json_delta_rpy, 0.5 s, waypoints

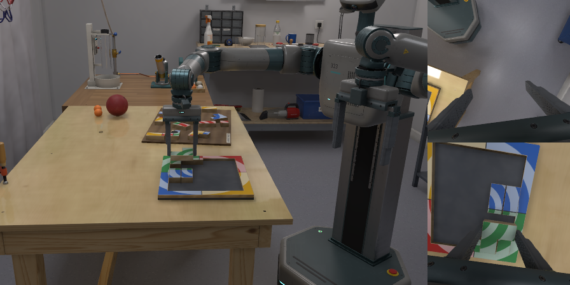R 718 -207 78, -1 0 -100, 85 -53 0, 78. L 603 427 258, 0 0 -100, 0 100 0, 128. Base. Camera 1484 1032 620, -56 -76 -33, -81 58 2

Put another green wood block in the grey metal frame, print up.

{"right": {"position": {"x": 8.0, "y": 9.4, "z": -18.1}, "rotation": {"roll": -0.1, "pitch": -0.1, "yaw": 0.0}, "grip": 0.51}, "left": {"position": {"x": 0.0, "y": -0.3, "z": 0.1}}}
